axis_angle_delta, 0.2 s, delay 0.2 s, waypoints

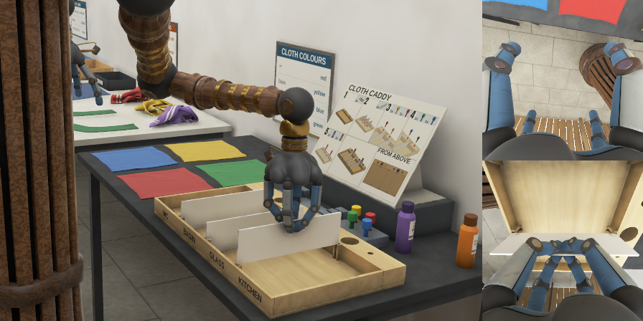R 358 -443 943, -5 -5 -100, 29 -96 3, 6, tips 0 -13 177, 11 -1 177, 0 13 177, -12 1 178. L 465 426 1109, 0 0 -100, 42 -91 0, 195, tips 0 110 179, 110 0 179, 0 -110 179, -110 0 179. Base. Camera -902 -1104 1521, 81 52 -29, 55 -84 3

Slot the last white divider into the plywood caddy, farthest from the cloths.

right position: 0.0 0.0 -1.0; rotation: 0.35 -0.91 0.24 0.4; gripper: 0.0; thumb: -0.2 1.8 -1.2; index: -2.3 1.5 -1.7; middle: 0.8 -2.4 -1.7; ring: 2.5 -1.5 -1.8
left position: 0.0 0.0 0.0; rotation: -0.23 -0.97 -0.09 0.3
base: 0.0 0.0 0.0
